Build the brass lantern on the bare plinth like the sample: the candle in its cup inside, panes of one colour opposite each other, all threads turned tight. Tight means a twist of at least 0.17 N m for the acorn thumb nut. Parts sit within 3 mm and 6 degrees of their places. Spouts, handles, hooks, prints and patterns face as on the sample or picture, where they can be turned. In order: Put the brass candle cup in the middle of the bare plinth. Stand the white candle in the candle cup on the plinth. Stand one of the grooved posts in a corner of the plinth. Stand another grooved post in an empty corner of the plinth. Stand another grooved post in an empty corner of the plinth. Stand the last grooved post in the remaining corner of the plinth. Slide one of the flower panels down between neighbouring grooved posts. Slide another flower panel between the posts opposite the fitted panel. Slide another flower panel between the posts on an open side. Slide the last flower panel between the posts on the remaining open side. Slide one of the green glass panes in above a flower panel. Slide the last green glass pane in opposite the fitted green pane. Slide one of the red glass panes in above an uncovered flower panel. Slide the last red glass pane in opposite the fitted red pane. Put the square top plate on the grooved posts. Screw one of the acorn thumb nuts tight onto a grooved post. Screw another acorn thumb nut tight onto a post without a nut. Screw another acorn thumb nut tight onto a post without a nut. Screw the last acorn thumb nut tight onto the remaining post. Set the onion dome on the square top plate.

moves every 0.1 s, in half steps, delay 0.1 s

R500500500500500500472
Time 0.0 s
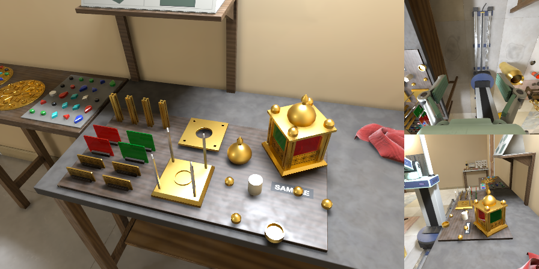C542 R537585250500600500471500404096e513534252

R499506510
R500512524
R501528552
R501544585
R500560615
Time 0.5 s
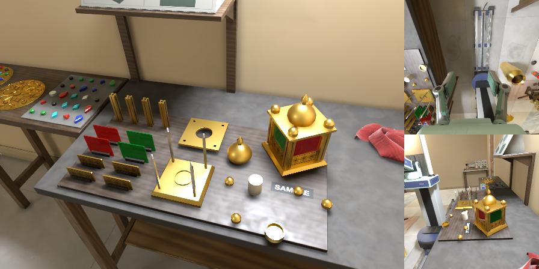C542 R537589257500600500471500404068e513537258

R501568631
R502572639
R502572641
R502574641
R500574641
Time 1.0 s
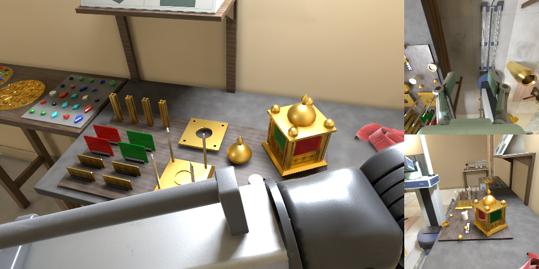C542 R538603286500600500471500404068e513550283

R500574641
R502572641
R502574641
R502574641
R500572639
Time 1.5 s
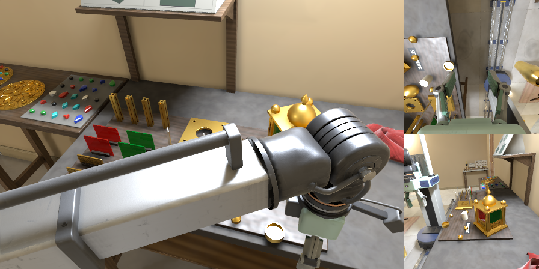C542 R538619316500600499471499404068e514564309

R500568633
R500558613
R499544584
R499526550
hold
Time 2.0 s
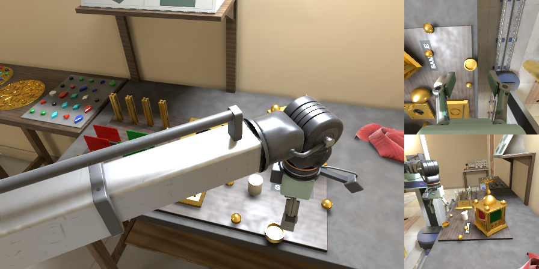C542 R538630337500600499471499404068e515573327

hold
R500500502
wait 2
R498514500
R492532497
R484562496
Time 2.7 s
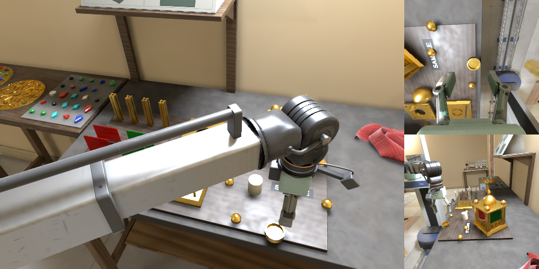C542 R538631339500600500471500404068e515574329

R480582496
R480580498
R484564498
R490536499
hold
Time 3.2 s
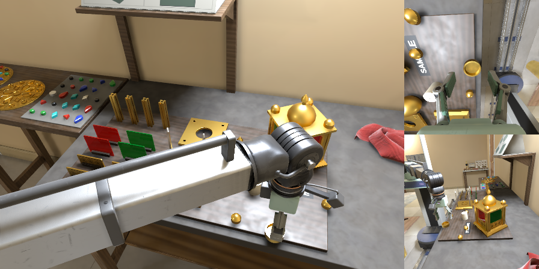C542 R534647339500600500471500404068e511588329

hold
hold
R502512500
R502524500
R502536500
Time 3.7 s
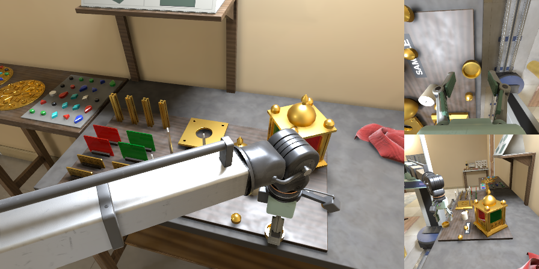C542 R534649339500600500471500404068e511590329

R500536500
R500526500
hold
R500504500
R500500500500500500460
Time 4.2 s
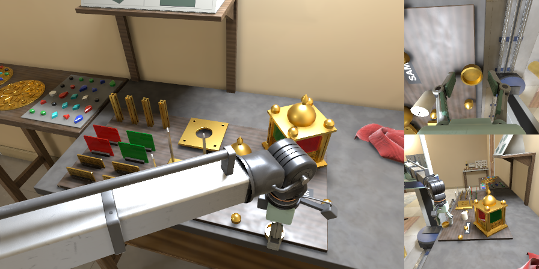C542 R534654339500600500471500404068e511594329

R500500500500500500460
R500500500500500500460
hold
R500500500500500500460
R500500500500500500490
R500500500500500500490
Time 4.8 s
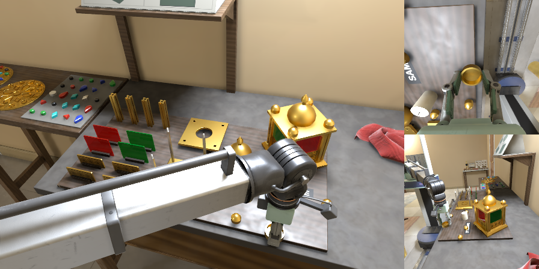C542 R534654339500600500471500404045e511594329

R500500500500500500490
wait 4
R500484500
R498466500
R493430505
R481402512
R457390532
R431392549
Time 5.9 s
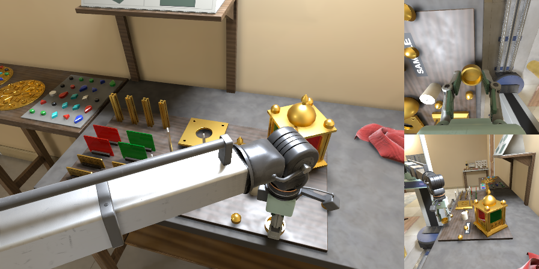C542 R532642340500600500471500404045e508582330

R409406565
R398416574
R392422575
R392424577
R392426577
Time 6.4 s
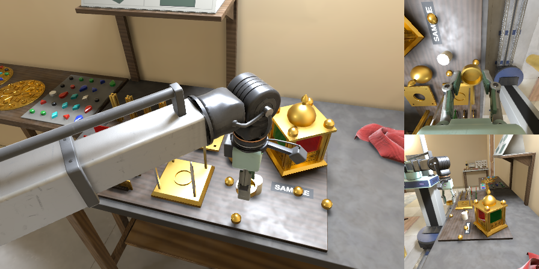C542 R515625352500600500471500404045e493569340

R392428577
R389436581
R387454581
R392496577
R403544568
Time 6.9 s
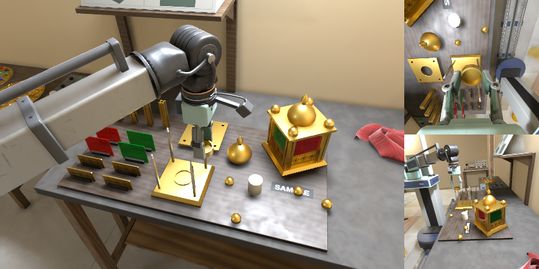C542 R492610369500600500471500404045e472556354

R433594547
R461624528
R485638512
R496632504
R500606500
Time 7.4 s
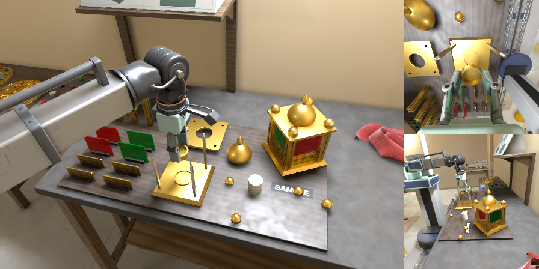C542 R478631379500600500471500404045e460577362

R500574498
R500538500
R500516500
hold
hold
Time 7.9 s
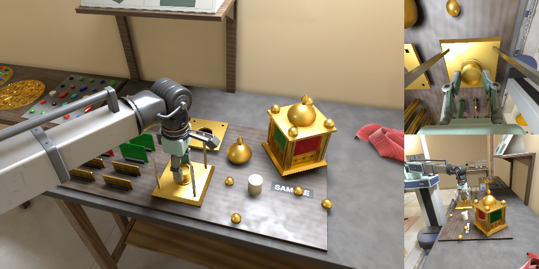C542 R478644379500600500471500404045e460585362

hold
R500508500
R500518500
R500526500
R502526500
R500518500
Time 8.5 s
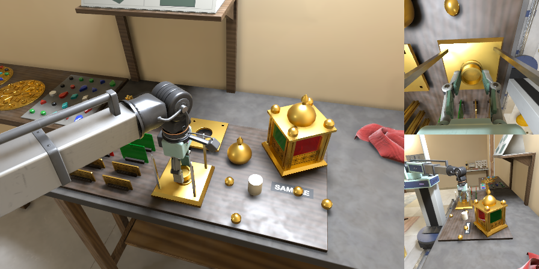C542 R478647379500600500471500404045e460588362

hold
hold
hold
R500500500500500500511
hold
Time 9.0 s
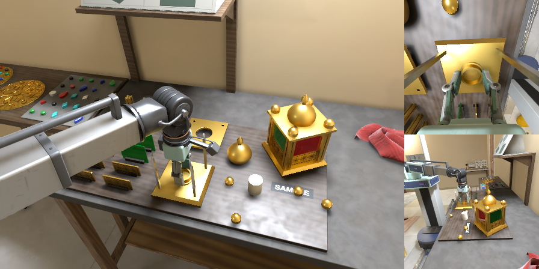C542 R478649379500600500471500404045e460589362

hold
hold
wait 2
R500484500
R500464498
R502426498
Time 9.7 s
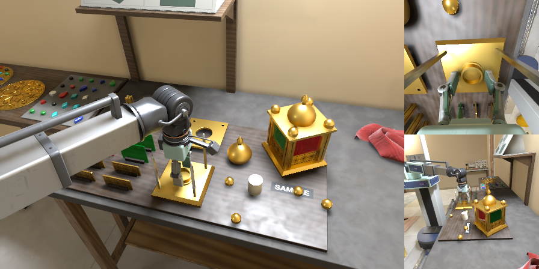C542 R478648379500600500471500404056e460589362

R504394498
R508366499
R514354497500500500503
R533354495
R551368491
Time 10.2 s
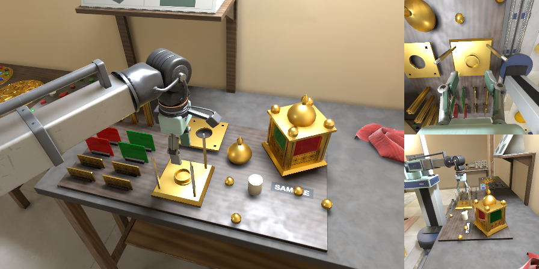C542 R480620378500600500471500404059e462565361

R580428486
R602494484
R616556482
R618588482
R614602482
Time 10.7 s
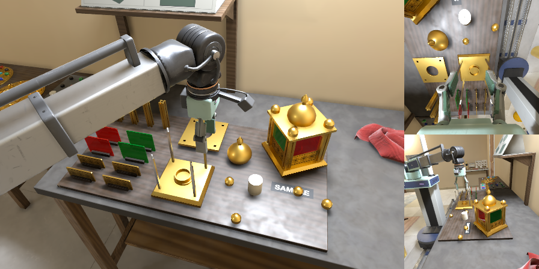C542 R501618375500600500471500404059e481563360

R612606481
R606604483
R600596482
R578576488
R555552490
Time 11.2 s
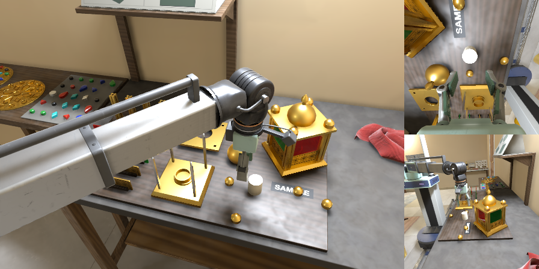C542 R523639371499600500471500404059e502581358

R529528495
R512512497
hold
hold
hold
R500514500
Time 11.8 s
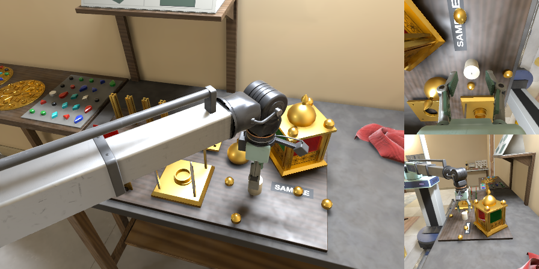C542 R526643371500600500471500404059e505585357

R500528500
R500540500
R500540500
R500528500
hold
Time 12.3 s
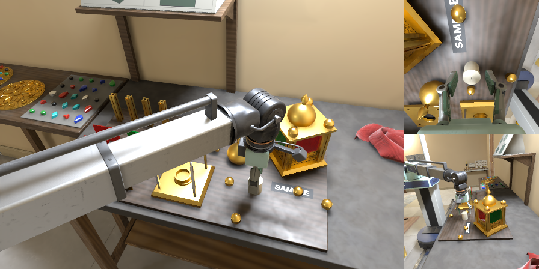C542 R526649371500600500471500404059e505590357

hold
R500500500500500500473
hold
hold
hold
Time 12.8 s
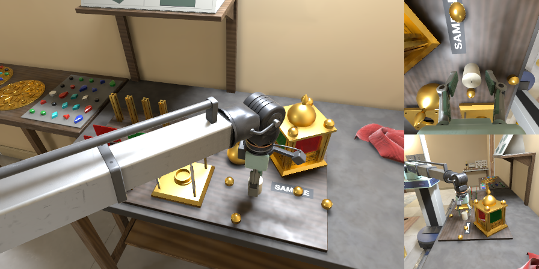C542 R526650371500600500471500404046e505591357

hold
hold
hold
R500500500500500500496
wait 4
R500484500
R498464500
R488426503
